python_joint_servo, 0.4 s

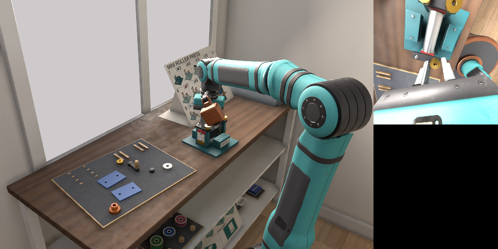R joints 42 -13 117 0 76 -142, 402 -303 114, 0 0 -100, -98 -19 0, 29. Camera 32 795 740, 34 -81 -47, -92 -39 2
arm.servo_j([0.725, -0.225, 2.043, -0.001, 1.321, -2.482])
arm.gripper.move(0.029)

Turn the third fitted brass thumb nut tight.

arm.servo_j([0.725, -0.223, 2.042, -0.002, 1.324, -2.510])
arm.gripper.move(0.012)
